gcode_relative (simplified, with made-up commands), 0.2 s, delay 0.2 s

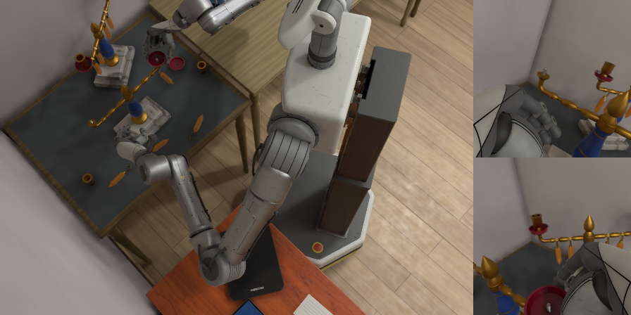R 606 -89 265, 3 65 -76, 100 -8 -2, 36, tips 13 14 134, 17 84 135, 7 48 68, -11 47 60. L 601 159 208, 21 -79 -58, -97 -25 -1, 29, tips 15 -28 134, 24 -73 136, 7 -74 136, -11 -75 132. Base. Camera -29 705 1702, 17 -34 -92, -95 -31 -7

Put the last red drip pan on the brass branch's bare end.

T1 G91 G1 X3.5 Y-13.2 Z23.5 A0.0 B0.0 C0.0 S44.0
T1 M100 (thumb) 0.3 4.5 0.0
T1 M100 (index) -0.1 -2.9 0.1
T1 M100 (middle) 0.0 -0.1 3.4
T1 M100 (ring) 0.0 -1.0 3.9
T2 G91 G1 X6.3 Y20.8 Z-5.8 A-1.0 B-0.2 C1.8 S28.8
